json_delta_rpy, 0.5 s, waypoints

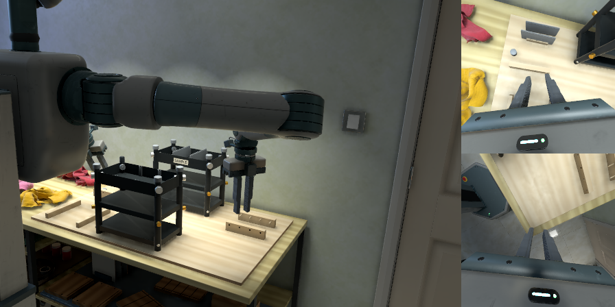R 464 -417 1016, 0 1 -100, 82 -57 0, 25. L 666 349 935, 44 -6 -89, 27 -94 20, 38. Base. Camera -626 -879 1511, 87 41 -26, 44 -90 5

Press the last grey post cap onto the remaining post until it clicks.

{"right": {"position": {"x": 0.0, "y": -0.2, "z": -0.1}}, "left": {"position": {"x": 96.0, "y": 88.8, "z": -90.7}, "rotation": {"roll": 12.9, "pitch": -2.2, "yaw": 14.1}}, "base": {"forward": 0.0, "left": -0.1, "turn_left": 0.0}}
